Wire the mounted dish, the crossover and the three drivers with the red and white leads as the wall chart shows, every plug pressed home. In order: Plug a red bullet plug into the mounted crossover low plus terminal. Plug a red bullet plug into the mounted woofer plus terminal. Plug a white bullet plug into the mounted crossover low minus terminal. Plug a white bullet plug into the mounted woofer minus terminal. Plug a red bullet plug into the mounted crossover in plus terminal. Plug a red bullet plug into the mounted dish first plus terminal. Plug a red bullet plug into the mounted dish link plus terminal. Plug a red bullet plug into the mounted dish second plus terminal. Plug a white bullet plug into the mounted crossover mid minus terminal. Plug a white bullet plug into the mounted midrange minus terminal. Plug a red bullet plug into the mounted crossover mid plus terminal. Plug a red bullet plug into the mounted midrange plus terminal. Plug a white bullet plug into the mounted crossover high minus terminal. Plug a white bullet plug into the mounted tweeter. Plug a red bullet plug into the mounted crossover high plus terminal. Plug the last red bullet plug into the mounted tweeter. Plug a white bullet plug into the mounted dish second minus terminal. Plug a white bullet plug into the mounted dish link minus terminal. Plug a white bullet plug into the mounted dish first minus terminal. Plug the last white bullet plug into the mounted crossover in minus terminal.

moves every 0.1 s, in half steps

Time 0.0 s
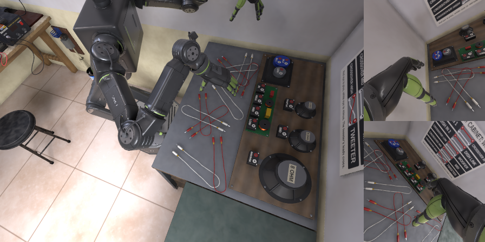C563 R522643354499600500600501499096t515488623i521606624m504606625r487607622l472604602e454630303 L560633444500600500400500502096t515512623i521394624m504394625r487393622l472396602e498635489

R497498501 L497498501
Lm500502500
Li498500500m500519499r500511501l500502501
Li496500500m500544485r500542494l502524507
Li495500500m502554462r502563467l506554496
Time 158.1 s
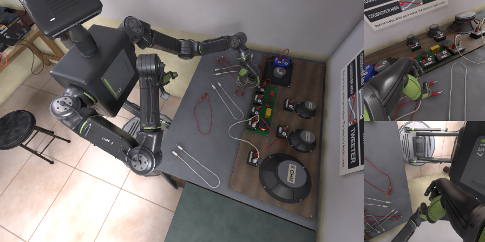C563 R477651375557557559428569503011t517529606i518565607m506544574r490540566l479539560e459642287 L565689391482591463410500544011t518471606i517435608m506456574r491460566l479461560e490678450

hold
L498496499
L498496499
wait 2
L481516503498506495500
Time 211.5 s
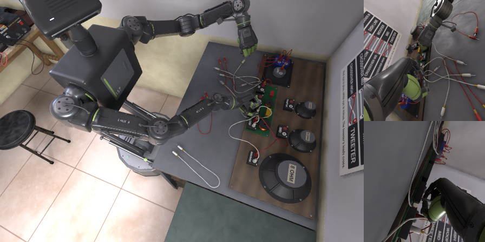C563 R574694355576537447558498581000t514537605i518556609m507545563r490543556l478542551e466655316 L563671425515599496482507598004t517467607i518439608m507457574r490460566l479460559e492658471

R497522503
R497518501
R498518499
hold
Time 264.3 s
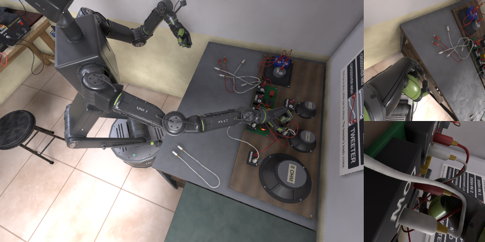C563 R602691333573541445561496579000t517536605i521556609m507545563r490543556l478541551e480657325 L491673450513545412444430456004t517467607i518439608m507457574r490460566l479460559e414686494

R499522497t504517490i501483488l500501500
R501522496
R497522497
R494522498
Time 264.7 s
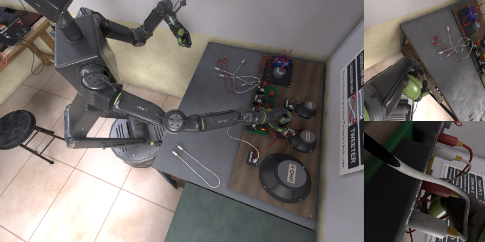C563 R602693333573541445561496579000t516536605i519556608m507545563r490543556l478542551e480657327 L491673450513545412443430456004t517467607i518439608m507457574r490460566l479460559e414686493

R496524500
R497522503
R497520503
R499522502t504516491i504483488
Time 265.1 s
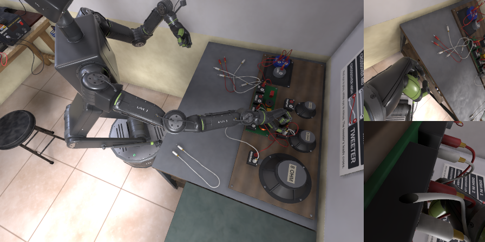C563 R602694333573541445562496579000t515536605i519556609m507545563r490543556l478542551e480657327 L491673450513545412443430456004t517467607i518439608m507457574r490460566l479460559e414686493

hold
R498520499
hold
hold
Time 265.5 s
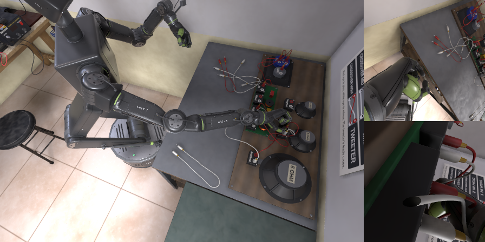C563 R602695333573541445561496579000t514536605i518556609m507545563r490543556l478542551e480657327 L491673450513545412443430456004t517467607i518439608m507457574r490460566l479460559e414686493

R497506501t503508496i502491495
R496496500t501500500i500499500
R497494501t500498500i500502500
R495494502t499496501i499504499
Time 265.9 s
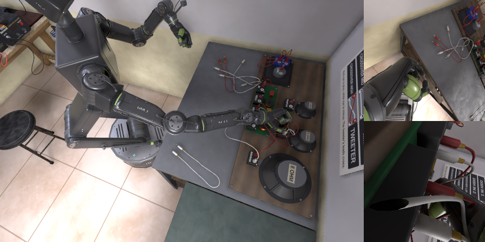C563 R601694333572542445562497579001t514535606i518557609m507545563r490543556l478542551e480657326 L491674450513546412444430456004t517467607i518439608m507457574r490460566l479460559e414686493

R485484509t500496501
R476470516t500498500i500502500
R474460517t502501499i500503500m500499505r500499502l501498502
R475452518500500500500t503501500i500502500m500500506r500498506l500499503
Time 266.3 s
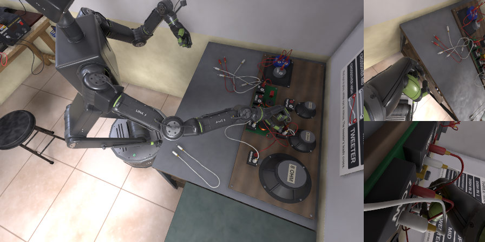C563 R598690336573541445561497579006t514532606i518560608m507545564r490543557l478542552e477658320 L491673449513546412444430456004t517467607i518439608m507457574r490460566l479460559e414686494

R473440524503500508500m500500506r500499505l500499504
R468428532507500514500t501496501i499504500m500500506l500499503
R459422542510498519500t501496500r500500502l501498504
R455426553508498523500m500499504r500500502
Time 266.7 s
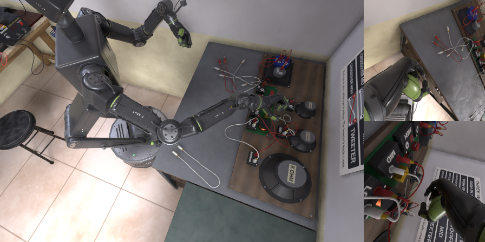C563 R591676342569550447561499579010t517530606i517564608m507544572r490541562l478539556e477652314 L491673450513546412444430456004t517467607i518439608m507457574r490460566l479460559e414686494

R458438561508498523500r500500502l501499503
R467456560508498518500r500500502
R482476540504500510500l500500501
R492490514r500499501
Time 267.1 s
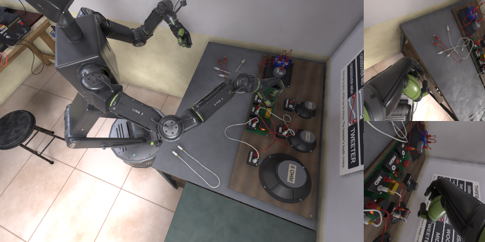C563 R584668353562561451560503580011t517529606i517565608m507543574r490541565l479538559e479647316 L491674450513545412444430456004t517467607i518439608m507457574r490460566l479460559e414686494

Rr500499501e501490498
R498496499
hold
R496498505501498503500
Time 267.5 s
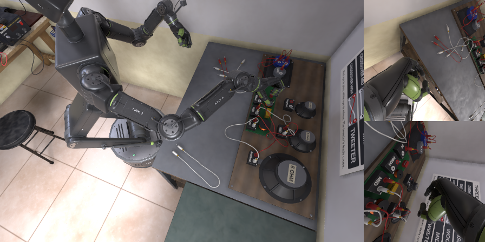C563 R584667353562561450561503579011t517529606i517565608m507543574r490540566l478539559e479646316 L491673449513546412444430456004t517467607i518439608m507457574r490460566l479460559e414686493

R488504525507498509500
R476508549514498519500
R460514579521498528500
R449518600526498536500
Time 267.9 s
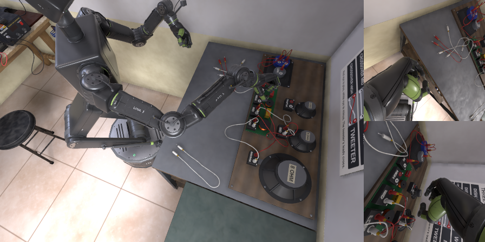C563 R580670363554573458559503580011t517529606i517565608m507543574r490540566l478539559e481646320 L491673449513546412444430456004t517467607i518439608m507457574r490460566l479460559e414686493

R443522615529496540500
R444522613530496538500
R444522611530496538500
R444522611527496539500
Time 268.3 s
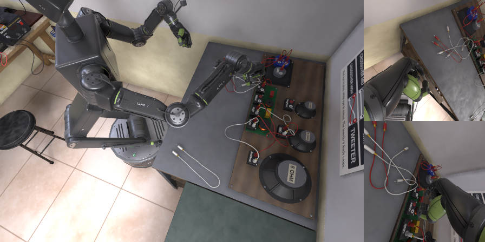C563 R567676388531592477556502583011t517529606i517565608m507543574r490540566l478539559e484648331 L491674450513546412444430456004t517467607i518439608m507457574r490460566l479460559e414686494

R444524611529496540500
R445526609531496541500
R448532606532496543500
R451534601535496547500
